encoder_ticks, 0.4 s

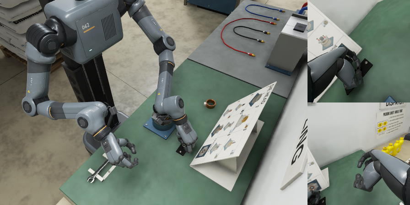R joints -7 32 -8 124 8 -57 87, 571 -283 183, 51 50 -70, 71 -70 1, 9, tips 17 28 108, 26 64 109, 6 44 75, -13 40 66. L joints 47 15 -66 67 17 -54 58, 643 -46 11, 1 1 -100, -97 23 0, 2, tips 17 -32 107, 25 -57 108, 6 -44 73, -13 -40 65. Torso joints 727. Base. Camera 871 -518 918, -43 49 -76, 78 63 -3
1971,2412,1953,3456,2139,1401,3035,9,17,28,108,26,64,109,6,44,75,-13,40,66,2581,2215,1301,2815,2246,1429,2711,2,17,-32,107,25,-57,108,6,-44,73,-13,-40,65,727,0,0,2048

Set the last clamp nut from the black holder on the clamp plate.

1971,2412,1953,3455,2139,1401,3035,9,17,28,108,25,64,109,6,44,74,-13,40,66,2583,2218,1304,2823,2249,1421,2709,0,18,-36,106,25,-54,107,6,-44,69,-13,-40,61,727,0,0,2048
